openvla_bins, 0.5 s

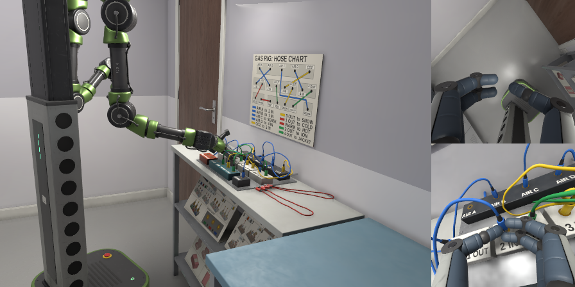R 95 54 1576, 77 44 47, 27 44 -86, 0, tips 0 -9 130, 12 11 131, -12 3 129. L -570 -222 1947, -19 83 53, 92 33 -19, 16, tips 0 17 130, 12 -16 131, -12 -16 130. Base. Camera 1334, 3 -97 -24

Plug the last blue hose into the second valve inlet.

127 129 128 124 126 136 0 128 132 125 128 126 127 128 125 126 128 128 128 128 128 128 33 128 128 128 128 128 128 128 128 128 128 128 128
